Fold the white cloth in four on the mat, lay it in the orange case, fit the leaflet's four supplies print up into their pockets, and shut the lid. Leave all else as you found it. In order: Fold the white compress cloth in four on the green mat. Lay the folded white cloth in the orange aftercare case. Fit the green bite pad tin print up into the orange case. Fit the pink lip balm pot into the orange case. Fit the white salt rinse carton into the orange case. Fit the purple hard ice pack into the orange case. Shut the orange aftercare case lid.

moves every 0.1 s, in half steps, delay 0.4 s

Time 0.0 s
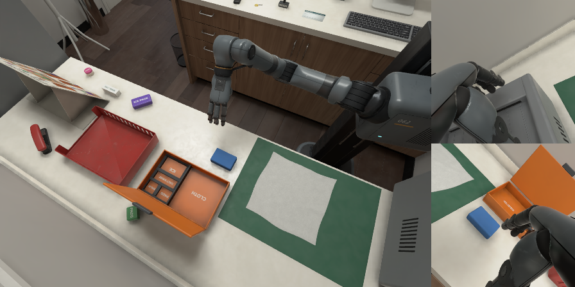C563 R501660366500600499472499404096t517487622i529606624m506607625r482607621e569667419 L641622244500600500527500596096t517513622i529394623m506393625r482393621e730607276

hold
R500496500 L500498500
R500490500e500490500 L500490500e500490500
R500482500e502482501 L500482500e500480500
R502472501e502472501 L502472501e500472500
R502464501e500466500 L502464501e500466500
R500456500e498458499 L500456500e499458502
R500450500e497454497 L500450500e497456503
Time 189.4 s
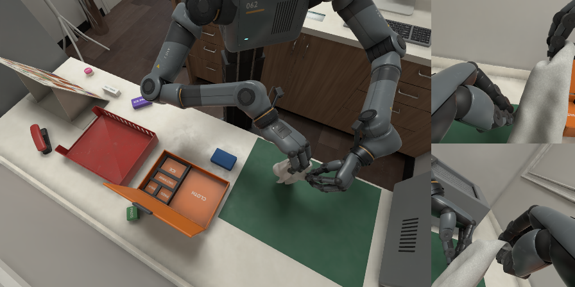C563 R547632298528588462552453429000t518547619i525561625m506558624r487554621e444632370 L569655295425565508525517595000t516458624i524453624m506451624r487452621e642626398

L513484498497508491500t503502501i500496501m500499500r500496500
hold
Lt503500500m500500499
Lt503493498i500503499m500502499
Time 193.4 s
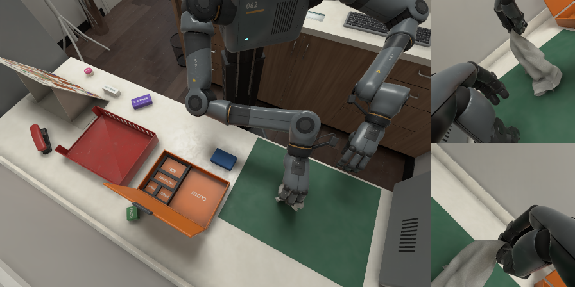C563 R548660281494597476476475406000t518547619i525561625m506559624r487554621e482641361 L602664315488597479546525585047t517485623i526422625m506422624r485422621e660615425

R454532495504502499500r500499500e466506509
R443522510e449510516
R437514521
R437510523
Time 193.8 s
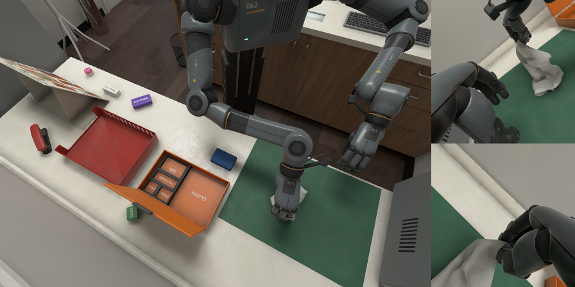C563 R543671273495599484473483405000t518547619i525561625m506559624r487554621e482641361 L602664315488597479546525585047t517485623i526422625m506422624r485422621e660615425

R438508526
R441508524
R446508522
R458506517
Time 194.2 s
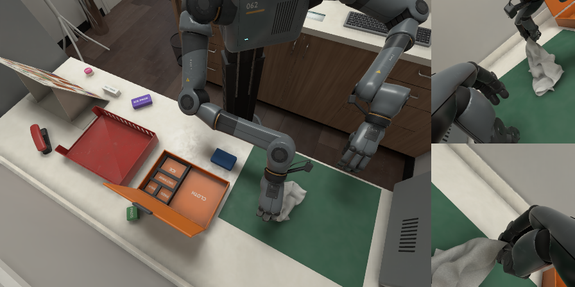C563 R532677275496599486472485405000t518547619i525561625m506558624r487553621e473643365 L602664315488597479546525585047t517485623i526422625m506422624r485422621e660615425

R478504510
R495502503
hold
hold
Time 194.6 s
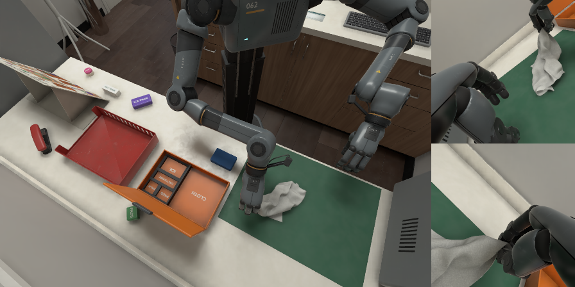C563 R519678280496599486472485405000t518547619i525561625m506558624r487553621e462646371 L602664315488597479546525585047t517485623i526422625m506422624r485422621e660615425

hold
L479506494502502499500
R500498500501500498500 L455512485506504495500t500499500i500501500r500501500
R500500500 L436520475508504494500m500501500
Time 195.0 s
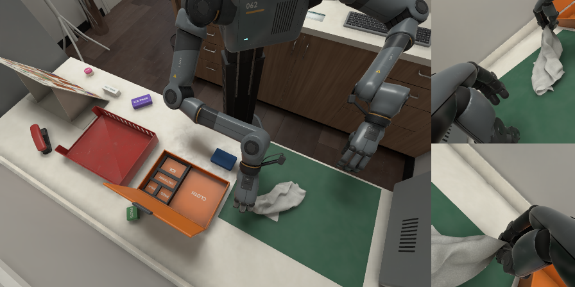C563 R516679281495599486472485405000t518547619i525561625m506558624r487553621e460646373 L602664315488597479546525585047t517485623i526422625m506422624r485422621e660615425

L426526470510506493500m500500501
L419528470510506493500i500501500m500501500
L419526472510506493500
L422528473510508493500
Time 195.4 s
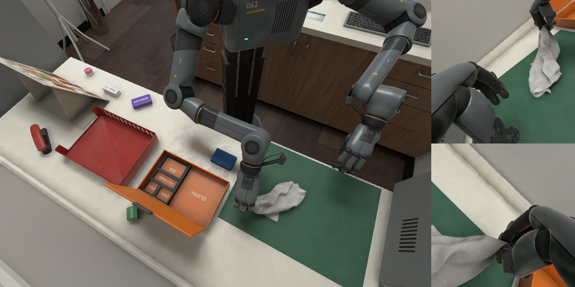C563 R517679281496599486472485405000t518547619i525561625m506558624r487553621e460646373 L598666314489598481548522585047t517485623i526422625m506422624r485422621e658618421

L426528474509508492500
L430530475508508494500t500499500
L436528477508508494500
L445524480506506493500e455498455
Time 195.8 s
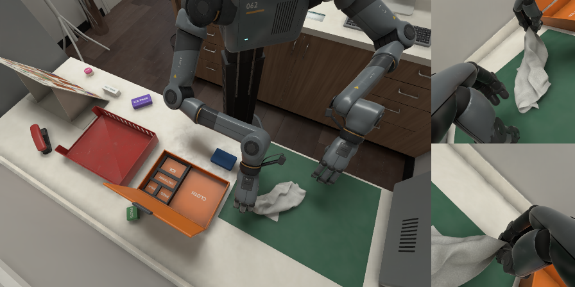C563 R517679281496599486472486405000t518547619i525561625m506558624r487553621e460646373 L581672307493599490552513584045t517484623i526423625m506422625r485422621e648625406

L456518485506504495500
L475510493
hold
hold
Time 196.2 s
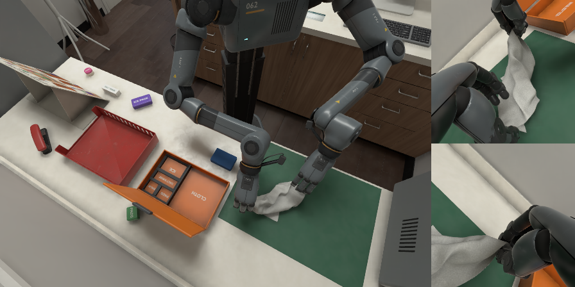C563 R517679281496599486472486405000t518547619i525561625m506558624r487553621e460646373 L566678302498600497558504581045t517484623i526423625m506423625r485422621e637628393

hold
L492516500500494500500t500498500i500503500m500503500r500503500
L484534499500486500500t500497500i500502500m500501500r500505500
R498500499 L480544498500482500500t501485498i499508499m500504499
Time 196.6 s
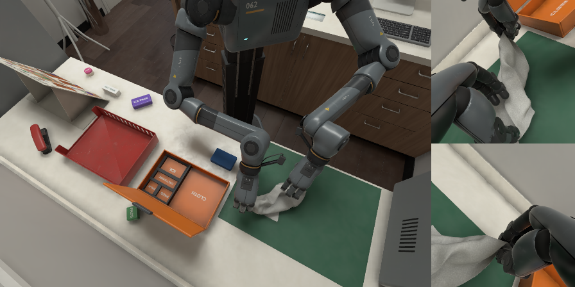C563 R516679281496599486472486405000t518547619i525561625m506559624r487553621e460646373 L560681300500600500559500580044t517483623i526423625m506423625r485422621e631627388

L482546499500484500500t500497500i500503500m500503500
L488538499498490499500t500491499i499507499m500504500r500505500
L496532501498494499500t499505501i500499500m500501500r500500499
L498524501i500498500r500499500
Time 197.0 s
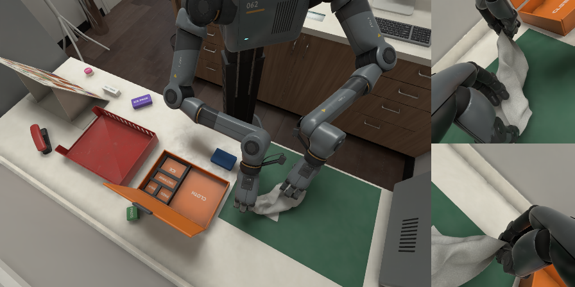C563 R517679281496599486472486405000t518547619i525561625m506558624r487553621e460646373 L559684300500600500555500583041t517482623i526425625m506424625r485425621e629630389

L500522500
Lr500499500
L499510502i500497501m500500501
Li500496501
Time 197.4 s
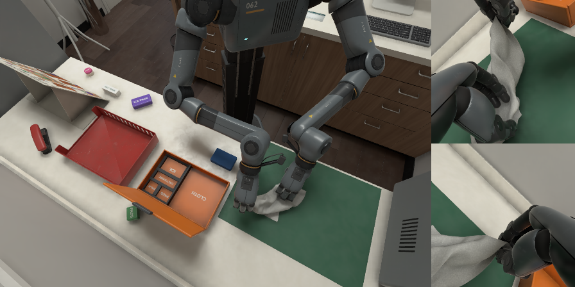C563 R516679281496599486472486405000t518547619i525561625m506558624r487553621e460646373 L556693299500600500548500588028t517474623i526431624m506428624r485429621e624635390

hold
Li500495501
Lt500499500i500498501m500501500r500501500
L500508500t500495499i500501500r501506500
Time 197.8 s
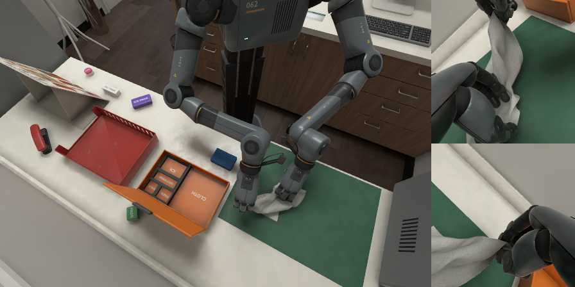C563 R517679281496599486472486405000t518547619i525561625m506558624r487553621e460646373 L556695299500600498548501588034t517479623i526430624m506428624r485427621e624636390

L499508498t501487497i500505499m500504499
L497508497t502476493i499511497m500507498
L497508497t504469488i499517495m500510497r500503500
L497506497t503474489i499516495m500509497r500503500
L499504498t502483493i499513496m500508498r500504500
L499504496i499513496m500506499r500504500
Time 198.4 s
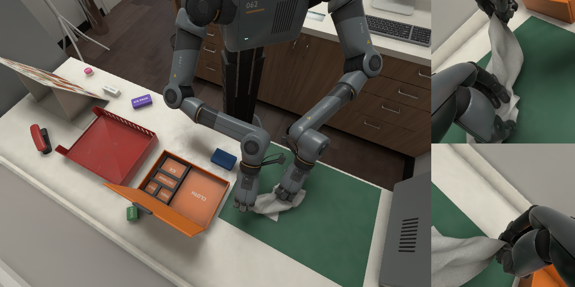C563 R516679281496599486472486405000t518547619i525561625m506558624r487553621e460646373 L556695299500600499548501588023t517471622i525432624m506430624r486432621e623636390

L497504495t502485494i499514496m500506499
L498504493t502484492i499516495m500507498r500504500
L498506493t502483492m500508498r500504500
L498506493t502481491i499517493m500509497
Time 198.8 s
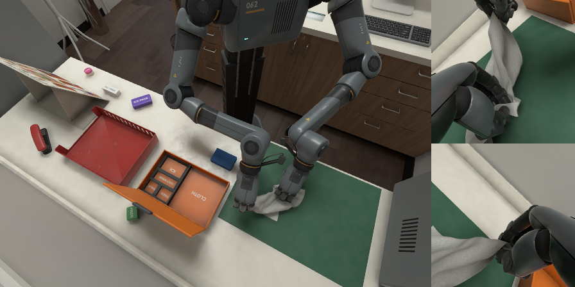C563 R517679281496599486472486405000t518547619i525561625m506559624r487553621e460646373 L555695298500600499548501588000t519454617i525440622m506438622r486436621e622635389

L498506493i499517493r500503500
L496506493i499518493
L495506494t502480490m500508497
Lm500509497r500501500
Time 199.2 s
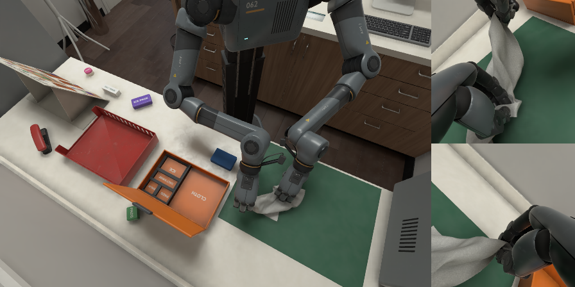C563 R517679281496599486472486405000t518547619i525561625m506559624r487553621e460646373 L554695297500600499548501588000t519454618i525440623m506440623r486441621e621635388

L499508498i498519493r500501500
Lt503479489i498520492m500509496
L500508500502500501500m500509496r500502500
Lt503478489
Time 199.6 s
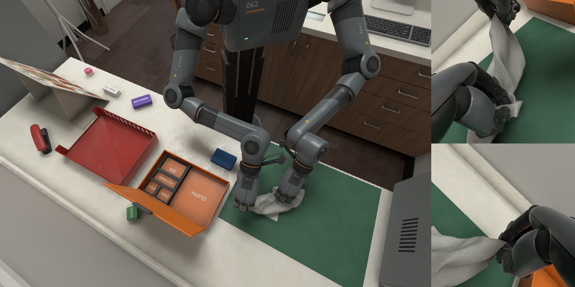C563 R517679281496599486472486405000t518547619i525561625m506559624r487553621e460646373 L554695296500600499548501588000t519454618i525440624m506440624r487443621e620635387

Li498520492m500509496
hold
L501504498m500510496
L501488496t503477488i498521491r500501500
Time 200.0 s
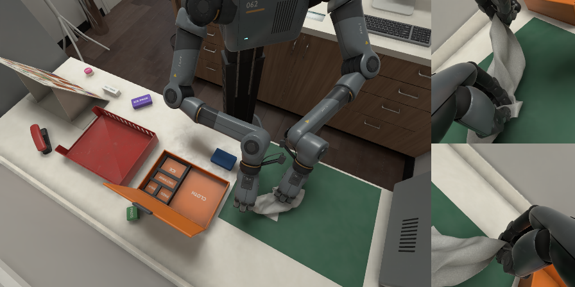C563 R517679281496599486472486405000t518547619i525561625m506559624r487553621e460646373 L554695296499600499548501588000t519454619i525440624m506441624r487444621e620635387

L503472497
L505458497i498522491
L507454498m500510495r500501500
L507454498t503477487i498523490
L506464500t503476487r500501500
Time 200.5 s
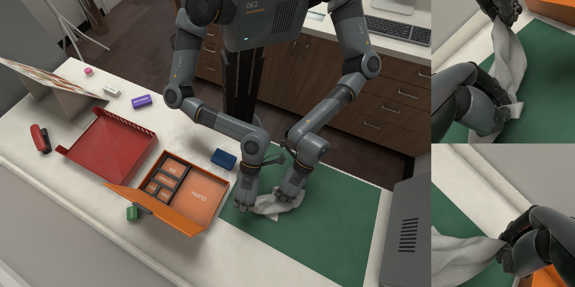C563 R516679281496599486472486405000t518547619i525561625m506559624r487553621e460646373 L554693295499600500548501588000t519454619i525439625m506442624r487446621e621634387

L502480499m500510495
L501494498
Lm500511495
hold
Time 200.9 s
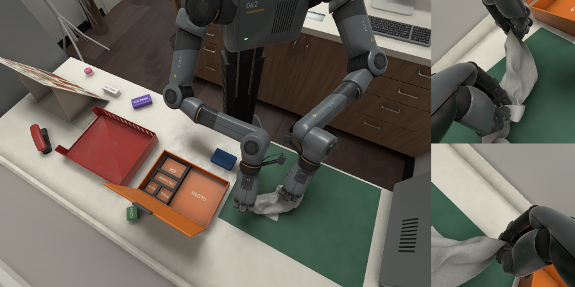C563 R516679281496599486472486405000t518547619i525561625m506559624r487553621e460646373 L555683295499600499548501588000t518454619i525440625m506442624r487447621e623631386

hold
R501488502498500501500 L506488495498502501500
R505472506496500501500 L512470487495502503500e516484496
R507456510495500503500e494492492 L518452480490502505500
R509446513493500502500 L521442477490504507500
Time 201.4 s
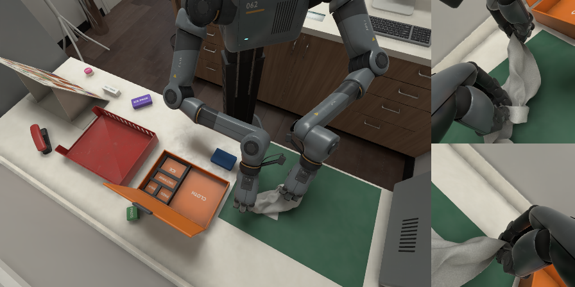C563 R516679281496599486472486405000t518547619i525561625m506559624r487553621e460646373 L555682295500600500548500588000t517453619i525441625m506442624r487447621e624630386

R511442514493500502500 L524438476490504507500
R511444514493500502500 L522436475488504507500
R511444514493500502500 L522438473488504507500
R510444515491500503500 L523438471490504507500
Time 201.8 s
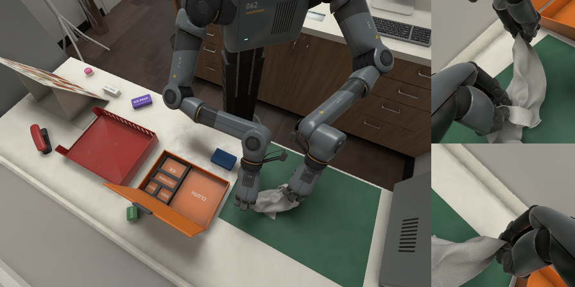C563 R517673282495599484472483405000t518547619i525561625m506559624r487553621e459645373 L558676292497600496549505587000t517453619i525441625m506442624r487447621e627628385

R512442516491500503500 L521438471490504507500
R513442514493500502500e505488483 L521438471488502507500
R512442516493500502500e506486481 L521440471488502507500
R512444516493502504500e507488483 L521440471490502507500
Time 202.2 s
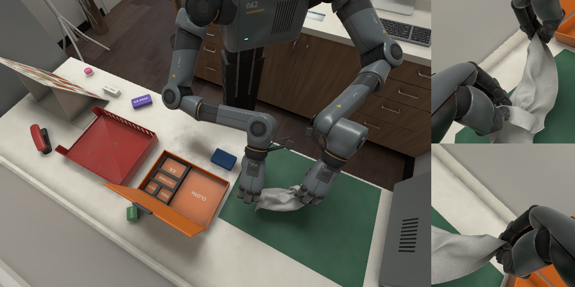C563 R520661285494597478473477407000t518547619i525561625m506559624r487553621e459644371 L562663286492599487551515585000t517453619i525441625m506442624r487447621e631623385

R512442516491502503500 L522438469490502507500
R512442516491500502500 L522440469488502507500
R510448515493500502500 L519444470488502507500
R509454513493500502500 L516452475490502507500
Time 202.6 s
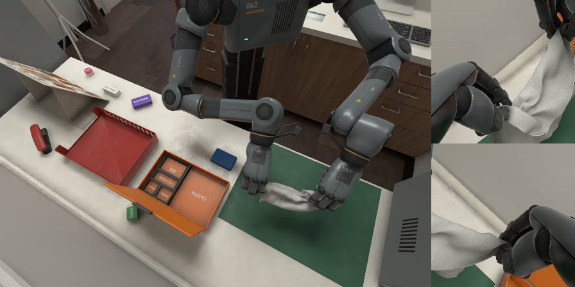C563 R523647288492595471473470409000t518547619i525561625m506559624r487553621e461641367 L567648278486596478552526581000t517453619i525441625m506442624r487447621e633618384

R506468508 L511466484
R503486503498500501500 L504486493498500501500
L501496498
hold
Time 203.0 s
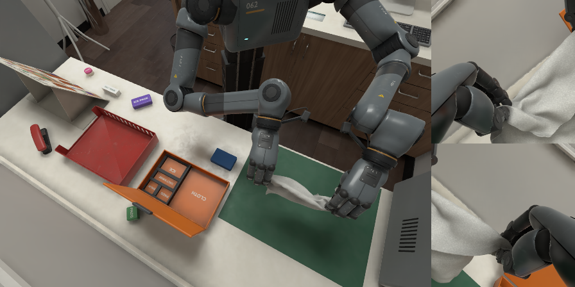C563 R525636291490593466473464410000t518547619i525561625m506559624r487553621e463640365 L571637272481594471552534578000t517453619i525441625m506442624r487447621e634614383

hold
hold
hold
hold
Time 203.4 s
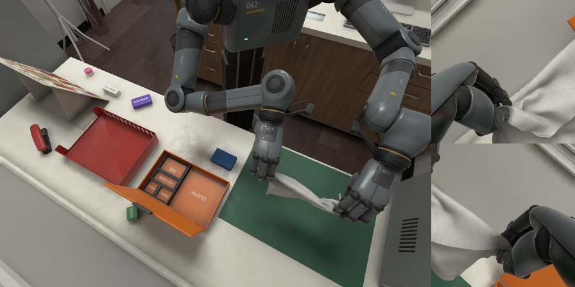C563 R526632292489592464474462411000t518547619i525561625m506559624r487553621e464639363 L573632270479593469551538577000t517453619i525441625m506442624r487447621e634613382

hold
R494516492 L494518492
R491536483 L491536483
R489548480 L489548480
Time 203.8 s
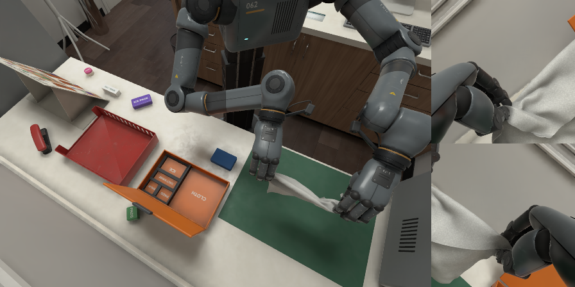C563 R526632292489592464474462411000t518547619i525561625m506559624r487553621e464639363 L573632270479593468551538577000t517453619i525441625m506442624r487447621e634613382

R492554485e483508516 L492554483
R503556505501500498500e487512517 L501558502
R514558525502500499500 L512558524501500498500e517522522
R522556538 L522556538
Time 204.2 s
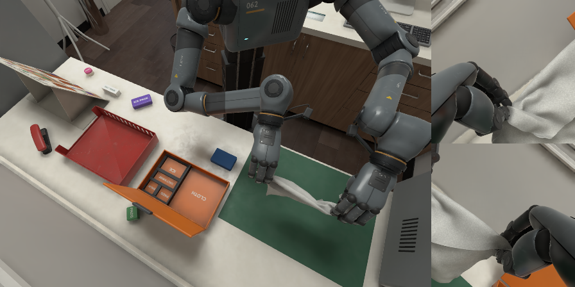C563 R525636290489592463474462411000t518547619i525561625m506559624r487553621e463640365 L572636268479593469551538577000t517453619i525441625m506442624r487447621e632614381

R525554543502500499500 L525554543502500499500
R524552547 L524554545
R524552547504500499500 L524552545502500499500
R526550547 L526552547502500499500
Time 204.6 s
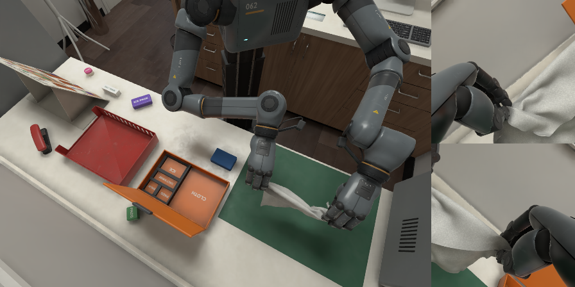C563 R525648290490593465473463411000t518547619i525561625m506559624r487553621e460643368 L571648268480593469552537577000t517453619i525441625m506442624r487447621e631619383

R527548550502500499500 L528548548502500499500
R527548550504500499500e508516521 L530548548504500499500
R527544550504500499500e509514517 L528546548504500499500
R526542547505500497500e511516520 L524544547503500497500
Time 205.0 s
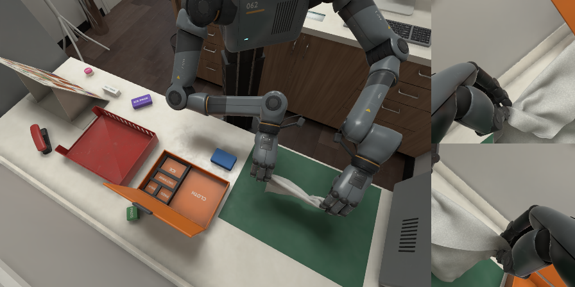C563 R530660300490594466473465410000t518547619i525561625m506559624r487553621e462648374 L577660278481594470552535578000t517453619i525441625m506442624r487447621e637624391

R524542547505500497500e515516521 L524544547503500497500
R524540547504500499500 L526542547505500497500
R524540545504500499500 L526540545505500497500
R523536542504500499500 L524536540
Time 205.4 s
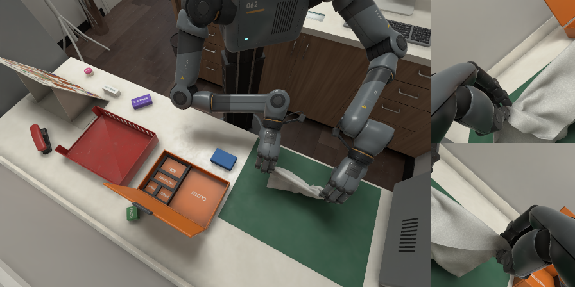C563 R536670311490594468473467410000t518547619i525561625m506559624r487553621e464651379 L583670289481594472552533579000t517453619i525441625m506442624r487447621e643628401

R520530537504500499500 L519532535502500499500
R511516520502500499500 L511518520502500499500
R503506505
L500500500
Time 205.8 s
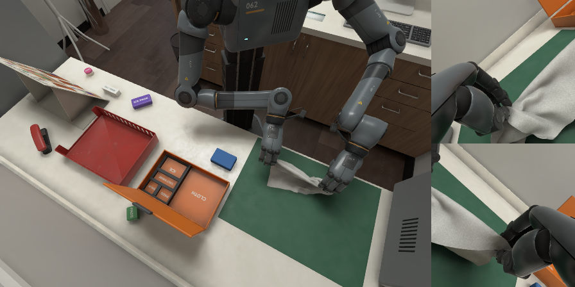C563 R541679321492595471473470408000t518547619i525561625m506559624r487553621e467655383 L588679299484595475553530580000t517453619i525441625m506442624r487447621e647630410

R498500499
hold
hold
L500500500
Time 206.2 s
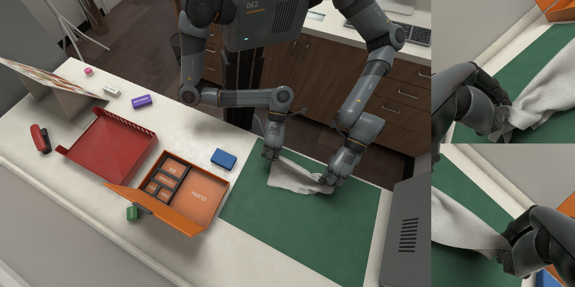C563 R544684326492596473473472408000t518547619i525561625m506559624r487553621e469657386 L591683304484596476553529580000t517453619i525441625m506442624r487447621e648630414

R499498502
hold
hold
hold
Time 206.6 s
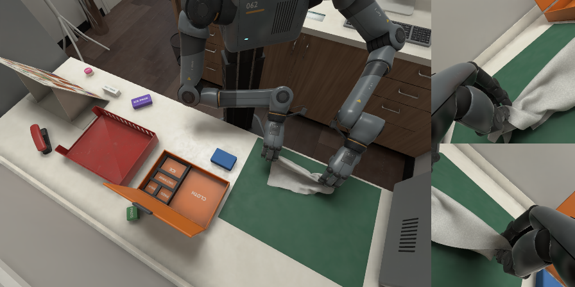C563 R544684326492596473473472408000t518547619i525561625m506559624r487553621e469657386 L591684304484596476553528580000t517453619i525441625m506442624r487447621e649630414

R506510508502500499500 L506512508502500499500
R509522517504500499500 L509524517505500497500
R512530522506500500500 L512530522506500495500
R512532522507500498500 L512530522506500495500
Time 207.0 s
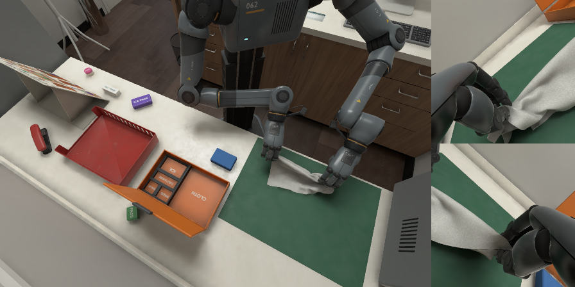C563 R544683326492596473473472408000t518547619i525561625m506559624r487553621e469657386 L591684304485596476553528580000t517453619i525441625m506442624r487447621e648630414

R512530522507500498500e506504508 L510530522505500497500
R511524520505500497500 L509526519505500497500
R505514510 L507516510
L503506503
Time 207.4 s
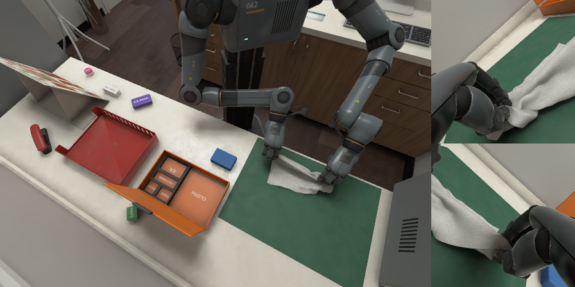C563 R546688329493597477473476407000t518547619i525561625m506559624r487553621e470658388 L593689307487597480554524581000t517453619i525441625m506442624r487447621e649631415

hold
hold
R500500500
hold
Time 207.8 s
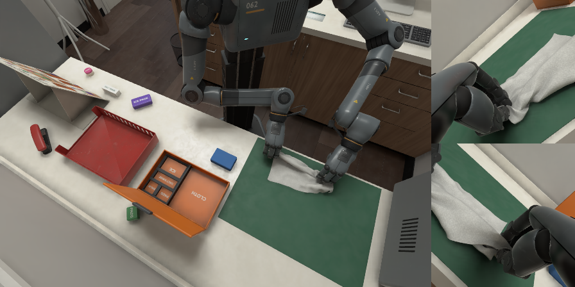C563 R548693333494598479472478406000t518547619i525561625m506558624r487553621e471659389 L595693311488598482554522581000t517453619i525441625m506442624r487447621e650631417

Rt503520490i498480492m500491496r500501500 Lt504480490i498520492m500509496
Rt501506497i499488496m500496498r500505500 Lt502494498i499511496m500504498r500496500
Rt500490503i500498499m500502500r499509500 Lt500510503i500500499m500498499r499491500
Rt499484504i500502500m500504500r499509500 Lt500516504i500497500m500495500
Rt499483504m500505500 Lt500518504i500496500r499493500
Rm500503500
Rt500496501 Lt500504501
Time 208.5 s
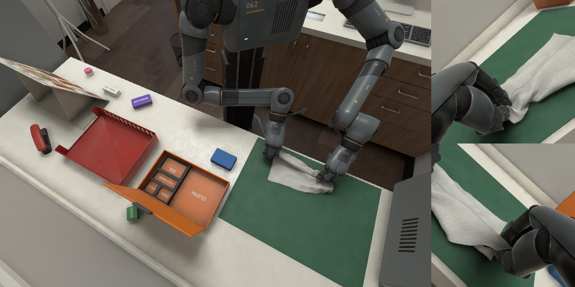C563 R548693333494598479472479406000t518547620i525561625m506559625r487554621e471659389 L595693311488598482554521581000t517453619i525441625m506442625r487447621e650631417

hold
Rt500497499i500504499m500504500r500505500 Lt500503500i500495500m500495500r500495500
Rt500491499i501510499m500510500r499510500 Lt500509500i501491500m500490500r499490500
Ri501509500
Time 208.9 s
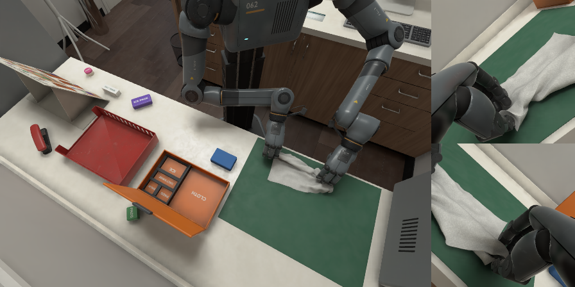C563 R548693333494598479472479406016t517530624i525563625m506563624r486563621e471659389 L595693311488598482554521581016t517470624i525437625m506437624r486437621e650631417

Rt500494500
hold
hold
hold
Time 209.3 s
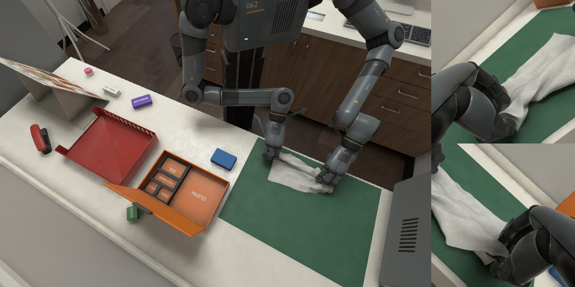C563 R548693333494598479472479406027t517525623i526569624m506569624r485569621e471659389 L595693311488598482554521581028t517475624i526431625m506430625r485430621e650631417

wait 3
R500490500502500501500 L500490500502500499500
R499472498504500499500 L501474498505500497500
R498458491507500498500 L502460494506500495500
R496452484509502497500 L501452488508500494500
R496454472511504497500 L502454471510498495500
